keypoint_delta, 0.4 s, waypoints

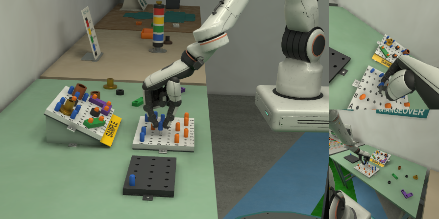R 4 530 1522, 1 100 0, -98 1 21, 1, tips 21 50 177, 23 80 178, 9 64 89, -14 61 80, -31 59 72. Camera 591, 1 31 95, 100 -3 0

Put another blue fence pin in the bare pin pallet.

R500509501495500500504500498t501508498i501493498m500500500r500500500l501500500
